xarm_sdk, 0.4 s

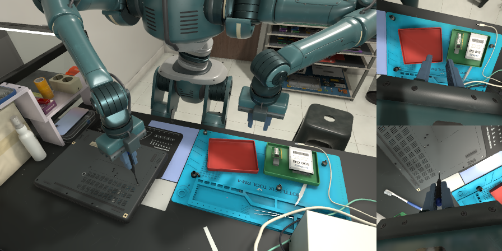R 502 26 132, -2 0 -100, -95 30 2, 10. L 299 325 178, -27 1 -96, 2 100 0, 31. Base. Camera 824 327 625, -69 -28 -67, -35 94 -3
right.set_servo_cartesian([502.3, 25.6, 131.5, 178.9, -0.1, -107.7])
right.set_gripper_position(77)
left.set_servo_cartesian([298.7, 325.2, 178.0, 179.8, -15.4, 179.0])
left.set_gripper_position(236)
base.move(0.0, 0.0, 0.0)

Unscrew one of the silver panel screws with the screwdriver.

right.set_servo_cartesian([501.5, 26.0, 124.0, 179.0, 0.1, -100.4])
right.set_gripper_position(0)
base.move(-0.2, 0.0, 0.0)
